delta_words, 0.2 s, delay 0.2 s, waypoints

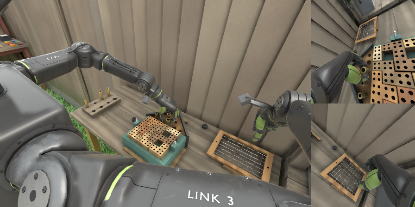R 356 403 364, 0 100 -1, 47 1 88, 24, tips 15 20 124, 15 74 126, 6 44 74, -10 40 66, -22 39 59. L 65 506 535, 1 100 -2, -99 1 13, 18, tips 15 -28 125, 24 -62 126, 6 -61 125, -10 -43 56, -22 -42 50. Base. Camera 593, 1 60 80, 100 -1 0

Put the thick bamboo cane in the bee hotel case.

R right 0 tipaway 0 open 1t500500500i500500500m500500500r500501499l501500499 L left 7 up 25 away 5 open 20t500508500i500489500m500488500r500503505l500502505 B500501500
